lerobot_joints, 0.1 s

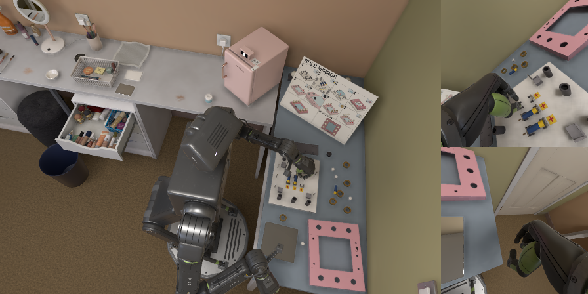R joints -4 38 -13 137 13 -108 73, 321 -276 88, -12 16 -98, 72 -66 -20, 6, tips 18 32 106, 18 62 108, 7 43 74, -10 40 66, -21 39 60. L joints 6 28 -16 122 15 -80 25, 439 215 81, 4 0 -100, -100 5 -4, 0, tips 15 -38 124, 16 -55 125, 6 -43 74, -10 -41 66, -21 -39 59. Torso joints 443. Base. Camera 170 -456 1441, -9 48 -87, 98 19 0
{"right_j1.pos": -4.4, "right_j2.pos": 37.8, "right_j3.pos": -13.1, "right_j4.pos": 137.0, "right_j5.pos": 13.3, "right_j6.pos": -107.8, "right_j7.pos": 72.8, "right_grip.pos": 6, "right_thumb_x.pos": 18.1, "right_thumb_y.pos": 31.9, "right_thumb_z.pos": 106.4, "right_index_x.pos": 18.1, "right_index_y.pos": 62.2, "right_index_z.pos": 107.8, "right_middle_x.pos": 6.5, "right_middle_y.pos": 43.3, "right_middle_z.pos": 73.9, "right_ring_x.pos": -9.8, "right_ring_y.pos": 40.3, "right_ring_z.pos": 66.2, "right_little_x.pos": -21.4, "right_little_y.pos": 39.3, "right_little_z.pos": 59.7, "left_j1.pos": 5.5, "left_j2.pos": 28.2, "left_j3.pos": -16.1, "left_j4.pos": 121.5, "left_j5.pos": 14.8, "left_j6.pos": -79.5, "left_j7.pos": 24.8, "left_grip.pos": 0, "left_thumb_x.pos": 14.7, "left_thumb_y.pos": -37.9, "left_thumb_z.pos": 124.3, "left_index_x.pos": 16.2, "left_index_y.pos": -55.5, "left_index_z.pos": 125.3, "left_middle_x.pos": 6.3, "left_middle_y.pos": -43.2, "left_middle_z.pos": 74.5, "left_ring_x.pos": -10.3, "left_ring_y.pos": -40.7, "left_ring_z.pos": 66.1, "left_little_x.pos": -21.2, "left_little_y.pos": -39.1, "left_little_z.pos": 59.4, "t1.pos": 443.2, "forward.pos": 0.0, "left.pos": 0.0, "turn_left.pos": 0.0}

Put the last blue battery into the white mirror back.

{"right_j1.pos": -4.4, "right_j2.pos": 37.8, "right_j3.pos": -13.1, "right_j4.pos": 136.9, "right_j5.pos": 13.4, "right_j6.pos": -107.7, "right_j7.pos": 72.8, "right_grip.pos": 7, "right_thumb_x.pos": 18.1, "right_thumb_y.pos": 32.3, "right_thumb_z.pos": 106.3, "right_index_x.pos": 18.1, "right_index_y.pos": 61.3, "right_index_z.pos": 107.7, "right_middle_x.pos": 6.5, "right_middle_y.pos": 43.3, "right_middle_z.pos": 74.1, "right_ring_x.pos": -9.8, "right_ring_y.pos": 40.1, "right_ring_z.pos": 65.5, "right_little_x.pos": -20.7, "right_little_y.pos": 39.2, "right_little_z.pos": 58.9, "left_j1.pos": 7.5, "left_j2.pos": 27.7, "left_j3.pos": -16.5, "left_j4.pos": 119.2, "left_j5.pos": 15.4, "left_j6.pos": -79.2, "left_j7.pos": 24.1, "left_grip.pos": 8, "left_thumb_x.pos": 14.7, "left_thumb_y.pos": -29.4, "left_thumb_z.pos": 124.3, "left_index_x.pos": 15.2, "left_index_y.pos": -64.5, "left_index_z.pos": 125.4, "left_middle_x.pos": 6.3, "left_middle_y.pos": -43.2, "left_middle_z.pos": 74.6, "left_ring_x.pos": -10.4, "left_ring_y.pos": -40.6, "left_ring_z.pos": 66.2, "left_little_x.pos": -20.9, "left_little_y.pos": -39.1, "left_little_z.pos": 59.5, "t1.pos": 443.2, "forward.pos": 0.0, "left.pos": 0.0, "turn_left.pos": 0.0}
